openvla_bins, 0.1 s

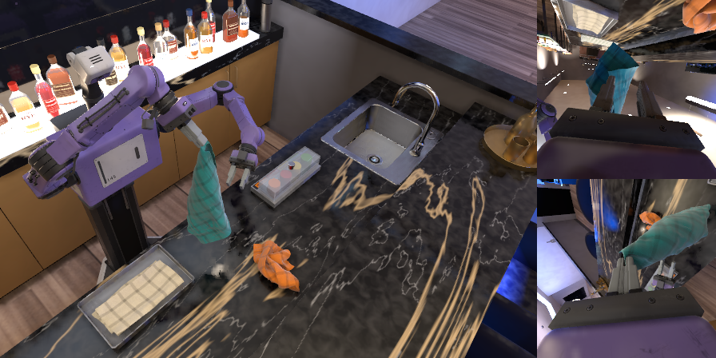R -189 -105 1052, 60 70 39, -75 32 58, 2. L -119 16 1366, -28 87 -41, 96 22 -19, 40. Base. Camera 1261, 8 -68 -73

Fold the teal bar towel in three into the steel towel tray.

128 128 129 128 134 135 2 125 128 127 128 124 125 116 128 128 128
